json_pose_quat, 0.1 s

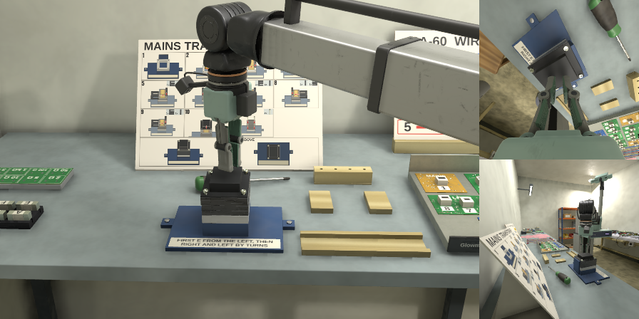R 636 -534 133, 0 0 -100, -49 -87 0, 13. Base. Camera 566 285 505, 6 -91 -41, -100 -6 -2
{"arm": {"position": [0.636, -0.534, 0.133], "rotation": [0.001, 0.968, -0.253, 0.001], "gripper": 0.013}, "base": [0.000, 0.000, 0.000]}

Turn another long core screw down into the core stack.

{"arm": {"position": [0.613, -0.507, 0.132], "rotation": [0.001, 0.999, -0.046, 0.001]}}
